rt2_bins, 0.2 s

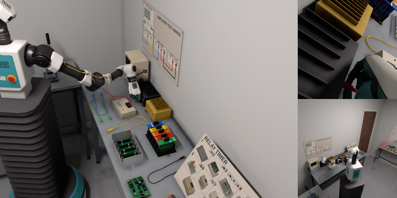R 290 -669 25, 18 2 -98, -91 -38 -17, 0, tips 16 36 105, 19 56 108, 7 45 64, -10 43 56, -22 41 51. Base. Camera -1359 -787 1207, 81 2 -58, 4 -100 3

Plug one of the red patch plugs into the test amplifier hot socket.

0 131 125 129 128 128 128 255 128 128 128 128 128 128 128 128 128 128 128 128 128 128 128 128 128 128
